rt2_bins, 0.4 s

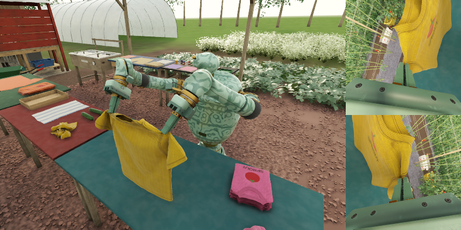R 724 -159 437, 65 23 -72, 75 -9 65, 3. L 721 130 441, 66 -25 -71, -75 -9 -66, 3. Base. Camera 1125 462 786, -71 -52 -48, -59 81 -2

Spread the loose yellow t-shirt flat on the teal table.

0 145 123 126 128 115 127 251 144 126 126 127 115 130 255 128 128 128
